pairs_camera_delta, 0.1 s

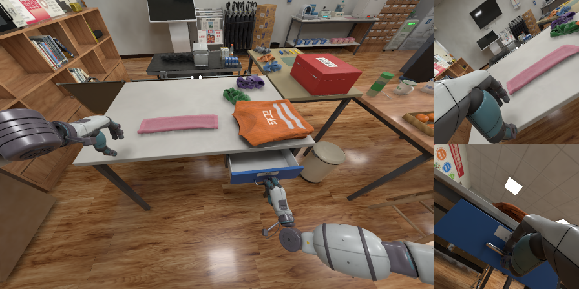R 257 199 750, -8 -33 94, -4 -94 -33, 0, tips 22 48 152, 29 63 153, 6 63 153. L -384 -3 545, -1 52 85, 9 85 -52, 53, tips 22 -21 153, 30 -94 155, 6 -94 154. Base. Head -6 49. Camera 1350, 0 -66 -75

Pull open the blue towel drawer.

R: position x=+0 y=+9 z=-11 rotation rx=-0.3 ry=+0.0 rz=-0.1 thumb thumb_x=+3 thumb_y=+23 thumb_z=-9 index index_x=+0 index_y=-11 index_z=-5 middle middle_x=+0 middle_y=-5 middle_z=-3 | L: position x=+0 y=+1 z=-1 rotation rx=+0.1 ry=+0.0 rz=+0.0 grip=-1 thumb thumb_x=+0 thumb_y=+0 thumb_z=+0 index index_x=+0 index_y=-1 index_z=+0 | base forward=+0 left=+0 turn_left=+0.0 | head pan=+0.0 tilt=+0.1
